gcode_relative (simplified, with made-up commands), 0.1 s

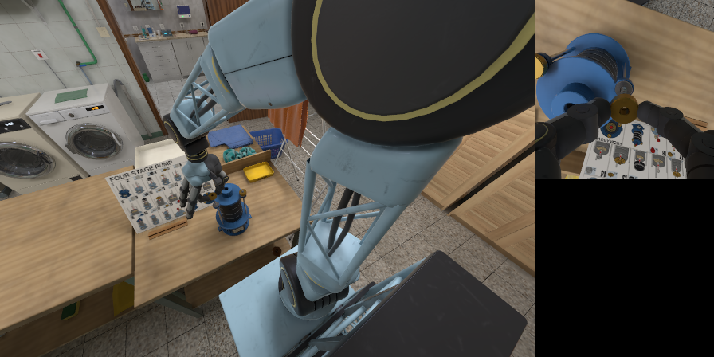R 461 131 1112, -1 0 -100, -18 98 1, 24, tips 0 -25 175, 30 101 174, 0 22 178, -30 98 176. Base. Camera 8 162 1631, 58 -35 -73, -51 -86 0

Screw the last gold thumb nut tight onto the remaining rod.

G91 G1 X-0.2 Y-0.2 Z-5.8 A0.2 B0.1 C0.0 S9.1
